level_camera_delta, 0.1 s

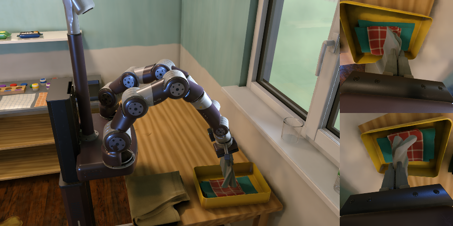R 277 854 1084, 29 94 16, -94 32 -13, 6. L 268 855 1184, 32 94 -7, 94 -31 13, 7. Base. Camera 1074, 1 49 87, 100 -1 0

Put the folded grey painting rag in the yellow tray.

R516501503501500494496 L516501504501499494501 B500500500
